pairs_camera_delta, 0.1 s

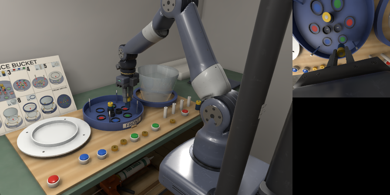R -88 6 1073, -4 91 41, 61 -31 73, 25. Base. Camera 583, 4 -90 -42

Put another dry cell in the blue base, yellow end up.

position x=-33 y=-5 z=+27 rotation rx=+0.0 ry=+1.1 rz=+1.2 grip=-25 | base forward=+0 left=+0 turn_left=+0.0
